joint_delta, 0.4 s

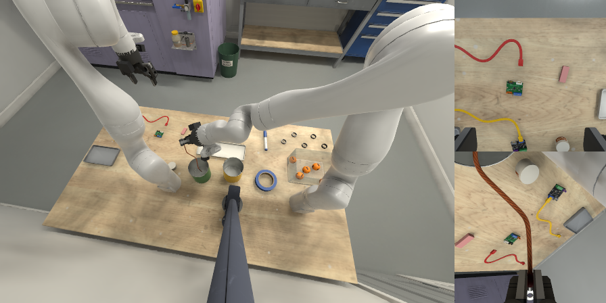R joints 63 21 -14 117 3 -4 144, 199 237 1043, 12 72 -68, -69 55 47, 5. L joints 28 14 62 92 -12 81 -145, 415 461 1137, 0 0 -100, 0 -100 0, 85. Camera -98 9 1605, 44 7 -90, 15 -99 0

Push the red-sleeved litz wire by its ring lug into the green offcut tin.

R547564541587469340527495
